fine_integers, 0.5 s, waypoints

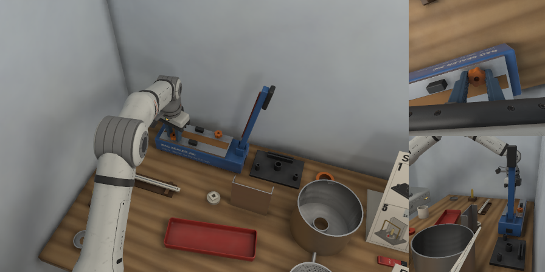R 725 71 90, 1 -1 -100, 29 96 0, 26. Camera -16 -270 1062, 61 19 -77, 29 -96 -1
72460,7131,8981,4527,30956,-98,2630

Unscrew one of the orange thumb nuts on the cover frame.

72372,7363,9045,4251,31083,-116,4130
